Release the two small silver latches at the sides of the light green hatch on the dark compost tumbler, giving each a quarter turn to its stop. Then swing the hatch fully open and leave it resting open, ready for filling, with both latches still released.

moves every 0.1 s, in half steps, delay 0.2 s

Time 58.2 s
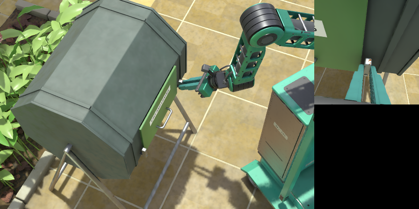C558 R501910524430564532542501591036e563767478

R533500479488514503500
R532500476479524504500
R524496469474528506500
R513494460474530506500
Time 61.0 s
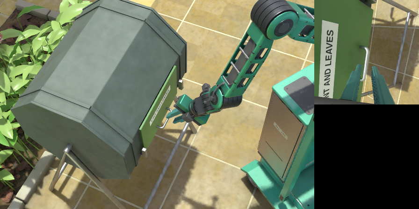C558 R490905482448582525574558465023e570757477

R486522507
R479532509
R476534510
R482530507
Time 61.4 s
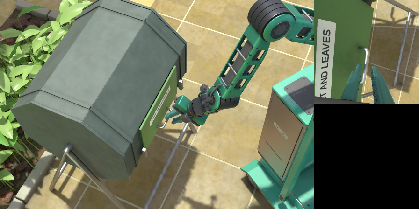C558 R488909483448582525574558465023e568759477

R489520506500500500500
R495510502
hold
hold
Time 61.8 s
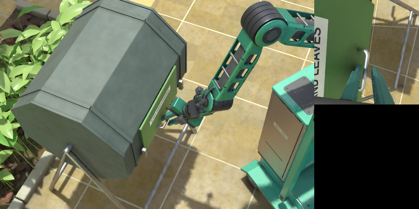C558 R484915485448582525574557465023e563765478

R501498498500500500477
hold
hold
hold
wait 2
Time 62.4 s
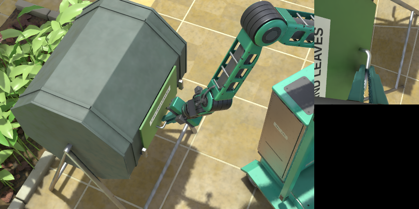C558 R483914485448582525574558465009e564765478

R509502495
R514502493
R522500490
R530498485
R544494477
R560488471
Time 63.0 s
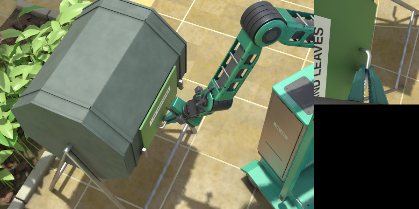C558 R483914485447581525574559466009e564765477

R555476473
R557464472e528470486
R563448468
R566432467
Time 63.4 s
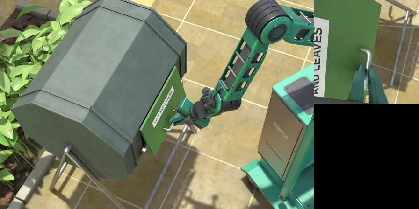C558 R492912481448582523575557466009e567761476

R563418468
R553412472
R542406477
R531402483500502500500
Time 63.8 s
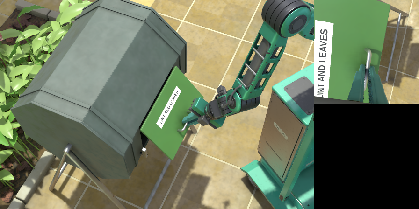C558 R505899475449583524575556465009e579749473

R521404487498502495500
R509416493494502489500
R502430496490502483500
R496442498489502476500
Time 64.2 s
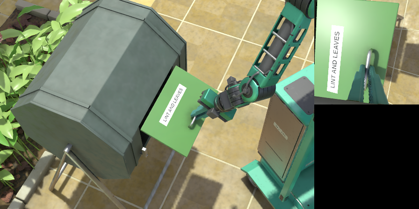C558 R513880472452585523577553464009e593735478

R494450498486500472500
R494454500485500470500
R491460501485500470500
R488464502483502469500
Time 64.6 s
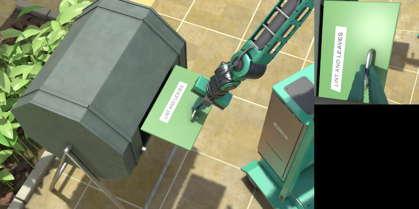C558 R513868471470594515585533460009e599729489

R488466502482502466500
R487468501482500466500
R487472501483500469500
R487478501482502471500
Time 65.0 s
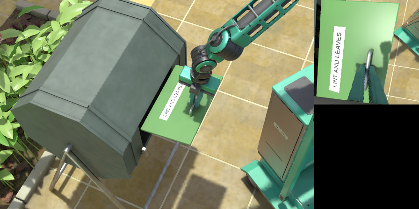C558 R512859472499600502590502457009e593731498

R488484502485502474500
R491490501488502482500
R492494499493502491500
hold
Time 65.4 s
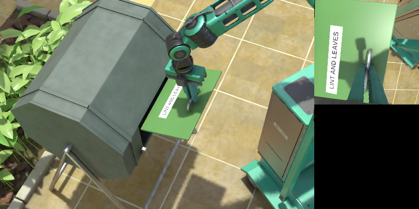C558 R511854473519598492588479458009e585737503

hold
hold
R494502498497502501531
R494500500
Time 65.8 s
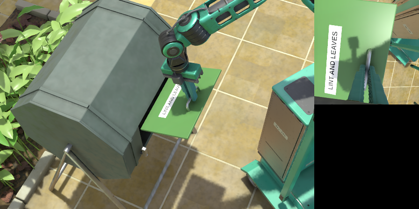C558 R510853473524597490587474459009e582739505

R494500500499502502500
R494496500
R491484501
R496468500501500503525
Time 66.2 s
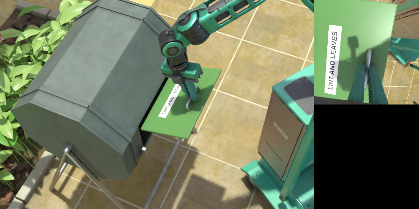C558 R510853473524596489587473459009e582739505

R504444495505500513500
R518426488510500522507
R541426480513500527500
R552446474513500525500e593446476
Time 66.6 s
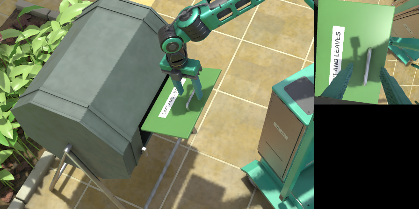C558 R510844473518598491589480458070e591732503

R550460473511500520500e575460482
R534480482506500511500e542480494
R516492492502500505500
R506496496
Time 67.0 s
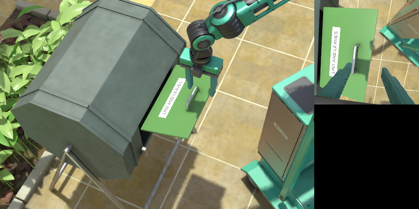C558 R519834468502600499590498457070e607723499

hold
hold
hold
hold
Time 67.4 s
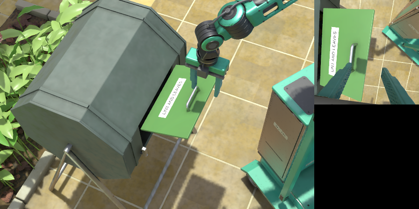C558 R521833468500600500590500457070e610722498

hold
hold
hold
hold
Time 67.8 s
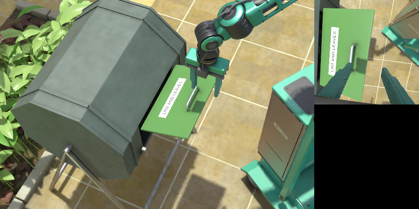C558 R521833468500600500590500457070e610722498

hold
hold
hold
hold
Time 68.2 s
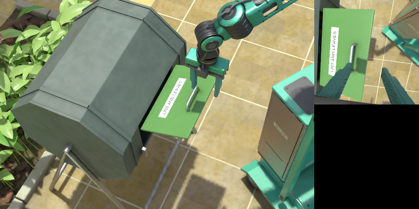C558 R521833468500600500590500457070e610722498

done
